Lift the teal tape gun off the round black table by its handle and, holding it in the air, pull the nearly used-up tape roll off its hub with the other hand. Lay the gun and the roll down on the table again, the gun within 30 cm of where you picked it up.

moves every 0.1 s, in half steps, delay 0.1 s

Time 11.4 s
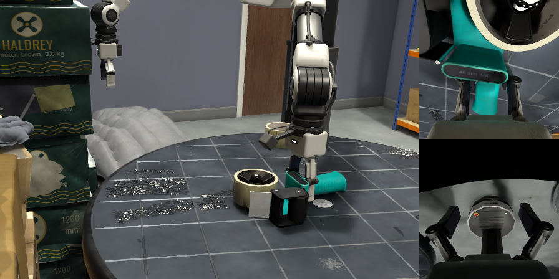C518 R422580628500600500464500593096e467477672 L552598472500600500457500590038e558493533

R483506534497498507500 L500470506499504502500
R467514564496496516500 L496444511501508503500
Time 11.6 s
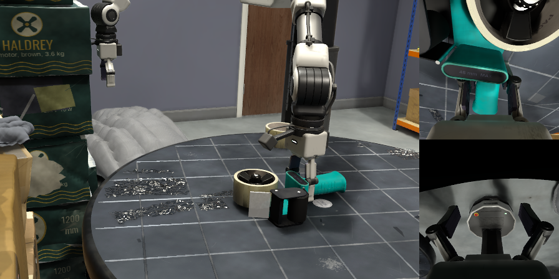C518 R421580629499600500464500593096e467476673 L552597472500600501457500590038e559492533

R466516581495490519500 L481426527507510505500
R481514576496484522500 L469428548510514506500
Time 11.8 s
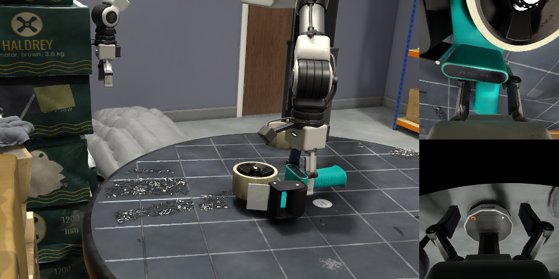C518 R417582636493600498461499592096e464472675 L550591473499600502461498592038e560482531

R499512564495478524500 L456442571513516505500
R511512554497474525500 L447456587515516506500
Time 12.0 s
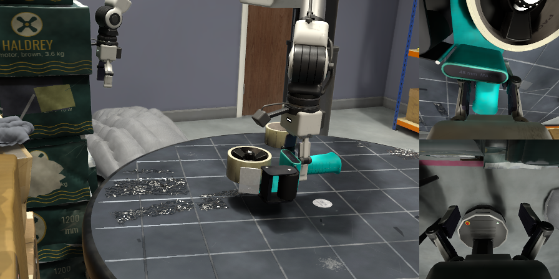C518 R416584643486599495455498589096e463468676 L546585479497600506466493594038e562474530

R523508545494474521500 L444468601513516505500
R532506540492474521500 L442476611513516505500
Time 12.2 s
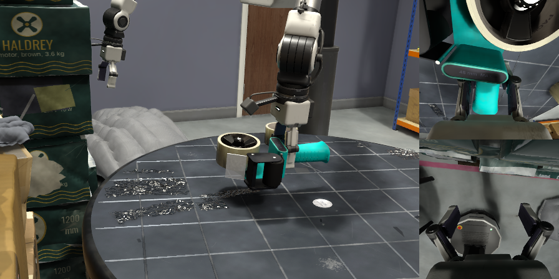C518 R418585647479597492448495585096e463465676 L540583487496599510471489595038e563468530

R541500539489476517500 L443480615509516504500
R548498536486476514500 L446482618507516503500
